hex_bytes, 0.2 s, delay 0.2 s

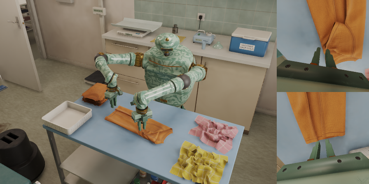R -183 933 1352, 0 100 0, -55 0 -83, 18. L 5 930 1107, -1 100 0, 91 0 41, 18. Base. Camera 1001, -1 52 85, 100 2 0

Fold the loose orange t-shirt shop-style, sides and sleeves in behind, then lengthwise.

8597CB7F9800800800D4F800800800800800800D6C82879F800
